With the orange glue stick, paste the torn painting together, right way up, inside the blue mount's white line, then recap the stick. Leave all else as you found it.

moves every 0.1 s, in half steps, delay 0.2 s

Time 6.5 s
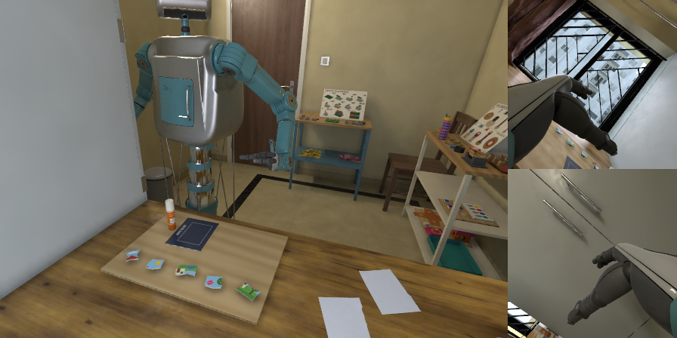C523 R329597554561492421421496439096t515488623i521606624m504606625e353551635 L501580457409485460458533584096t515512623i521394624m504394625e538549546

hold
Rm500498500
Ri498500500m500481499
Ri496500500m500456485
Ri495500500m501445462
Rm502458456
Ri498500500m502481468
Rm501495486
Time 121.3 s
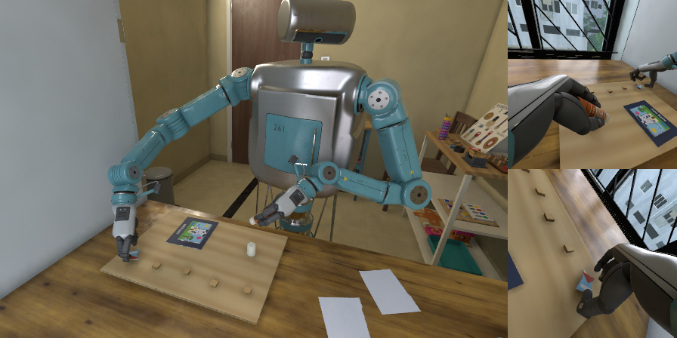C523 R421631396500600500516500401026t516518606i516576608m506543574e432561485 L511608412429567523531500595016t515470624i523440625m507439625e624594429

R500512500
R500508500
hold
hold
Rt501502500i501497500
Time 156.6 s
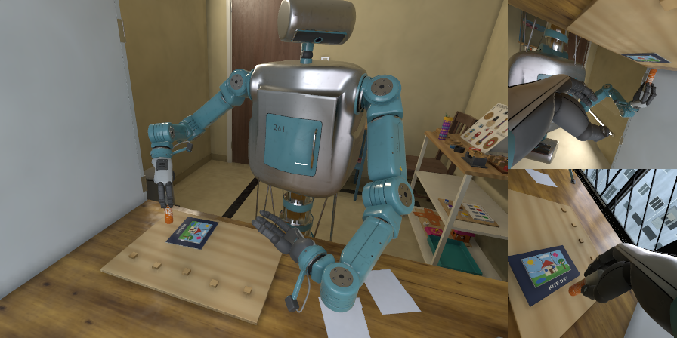C523 R438610432500600499515499401016t514532624i524562625m505564625e438575526 L509592384416459536477468408054t515488624i524419625m507418625e588580394

hold
hold
R500506500
R501510503499500497500t501513496i500495498m501491496
R503514504
R501514503499500497500t501512497i500496499m500491497
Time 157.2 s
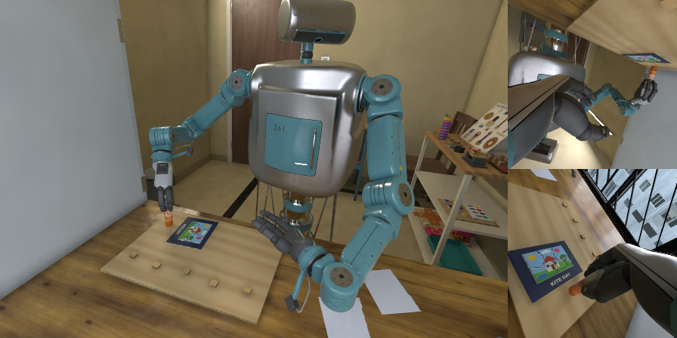C523 R437613432500600500514500401016t514532624i524562625m505564625e439575526 L509592384416459536477468408054t515488624i524419625m507418625e588580394

R501512503
R500506500i499497499
R500502500m500492497
Rt500509497m500494497
Rt500503499i500499500m500498499
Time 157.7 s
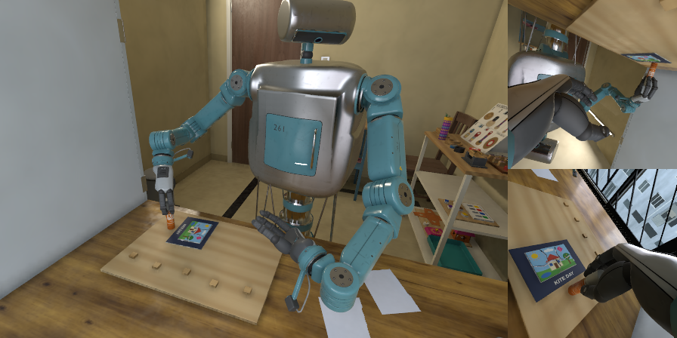C523 R438616433502600499514499401016t515532624i525562625m506564625e440576527 L509592384416459536477468408054t515488624i524419625m507418625e588580394

Rt500499500i501500500m500501500
Rt500499500i500501500m500501500
Rt500498500i500502500m500502500
Rt500498500i500503500m500502500
Rt500494500i500507500m500506500
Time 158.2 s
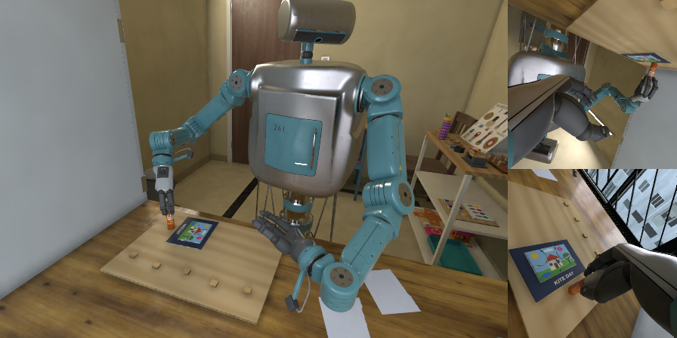C523 R438616433502600499514499401019t515530624i525563625m506566625e440576527 L509592384416459536477468408054t515488624i524419625m507418625e588580394

Rt500492500i499509500m500507500
hold
hold
Rm501500500
hold
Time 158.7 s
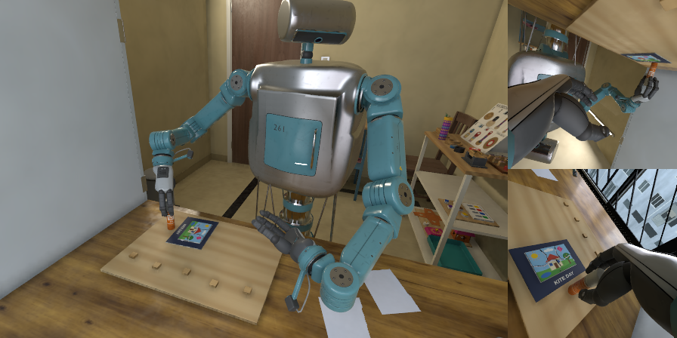C523 R438616433502600499514499401035t515522624i524572625m506573625e440576527 L509592384416459536477468408054t515488624i524419625m507418625e588580394

R500498500
R500486500
R500470500e496496498
R498456499
R499450497499500502500
R497454496501500503500
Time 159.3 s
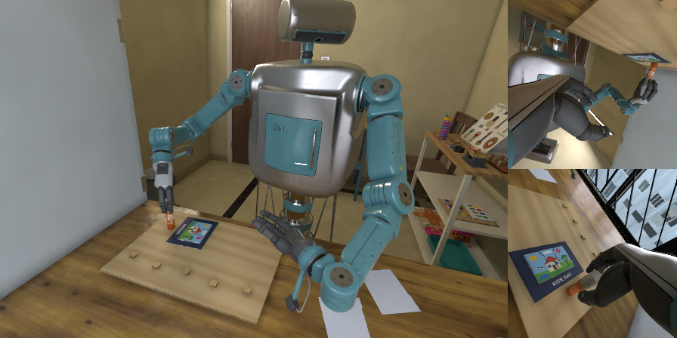C523 R438612433502600499514499401037t515521624i524573625m507573625e440575527 L509592384416459536477468408054t515488624i524419625m507418625e588580394

R497462496503500504500
R497478496
hold
R500498500
Rt500503500i500497500m500497500
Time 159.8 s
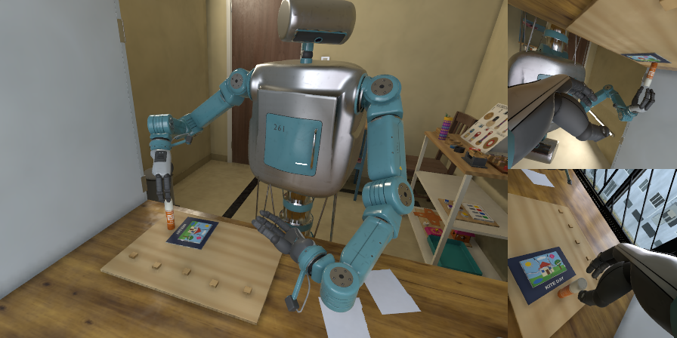C523 R437603432499600500514500401037t515521624i524573625m507573625e436573525 L509592384416459536477468408054t515488624i524419625m507418625e588580394

R500500500t500505500i500495500m500495500
Rm500495500
Rt500504500i500495500m500495500
Rt500504500i500495500m500495500
Ri500495500m500495500
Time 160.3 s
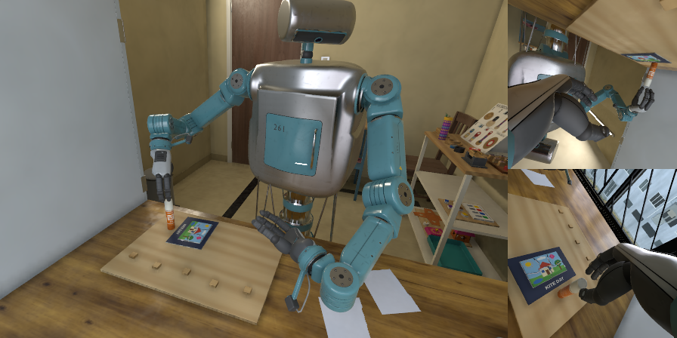C523 R437603432500600500514500401028t515525624i524569625m507568625e436572525 L509592384416459536477468408054t515488624i524419625m507418625e588580394

Rt500504500i500495500m500495500
Rt500504500i500495500m500494500
Rt500504500i500495500m500494500
Rt500504500i500495500m500494500
Rt500504500i500495500m500494500
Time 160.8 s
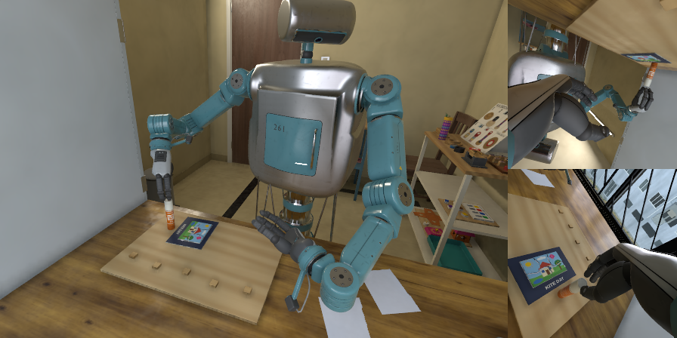C523 R437603432500600500514500401015t515531624i524561625m507560626e436572525 L509592384416459536477468408054t515488624i524419625m507418625e588580394

Rt500504500i500495500m500494500
Rt500504500i500494500m500495500
Rt500504500i500494500
Rt500504500
Rt500505500
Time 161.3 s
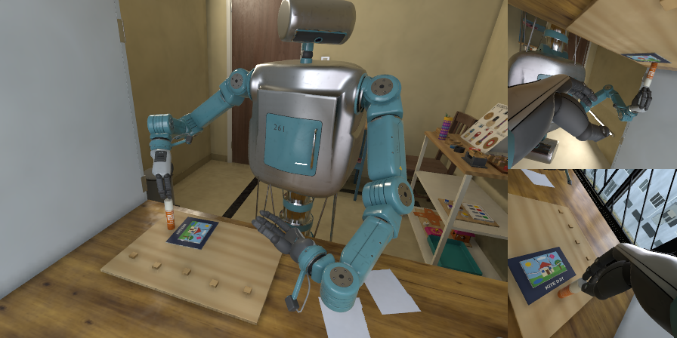C523 R437603432500600500514500401001t515537624i524553626m507551626e436573525 L509592384416459536477468408054t515488624i524419625m507418625e588580394

Rt500505500
Rt500502499i499498499m500498499
Rt500505498m499497498
Rt500502499m499498499
Rt500504499
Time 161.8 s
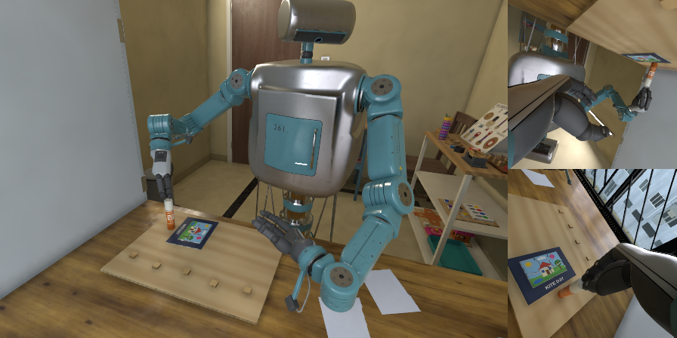C523 R437603432500600500514500401000t515541624i524550625m506550625e436573525 L509592384416459536477468408054t515488624i524419625m507418625e588580394

R500502500
R503508499m500498499
R503512499
R502514501
R502516501
R502520501t501505499i499497499m500497499
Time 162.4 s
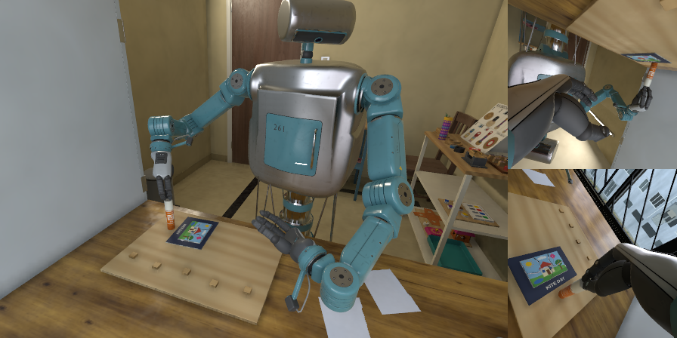C523 R438604432500600500514500401000t515541624i524550625m506550625e437573525 L509592384416459536477468408054t515488624i524419625m507418625e588580394

R499524502t501510496i499495498m500495497
R499530502t502512496i498494498m500494497
R501532503
Rt501511496
Ri499494497
